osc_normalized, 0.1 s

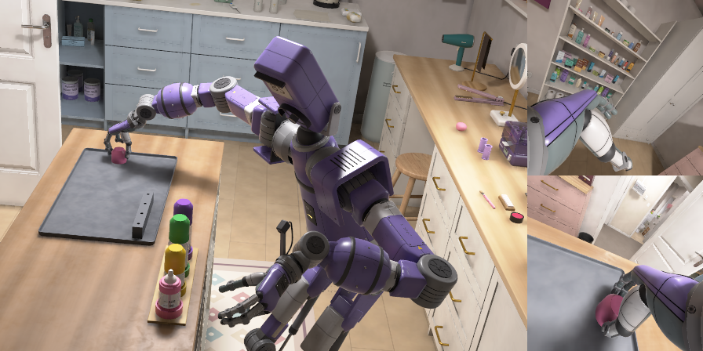R 338 -768 38, 0 1 -100, 60 -80 0, 51, tips 15 14 125, 24 78 125, 6 80 125, -10 40 66. L 517 381 257, 82 -40 -42, -43 -90 1, 80, tips 15 0 125, 23 -94 126, 7 -94 125, -10 -40 66. Base. Camera 1104 1381 1155, -48 -75 -46, -86 50 10

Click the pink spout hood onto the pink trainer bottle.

[0.001, 0.001, -0.004, 0.000, 0.000, 0.000, 0.08, 0.000, -0.009, -0.001, -0.003, 0.006, -0.002, 0.000, -0.010, 0.000, 0.000, 0.000, 0.000, 0.000, 0.000, 0.000, 0.000, 0.000, 0.000, -0.66, 0.000, 0.000, 0.000, 0.000, 0.000, 0.000, 0.000, 0.000, 0.000, 0.000, 0.000, 0.000, 0.000, 0.000, 0.000]
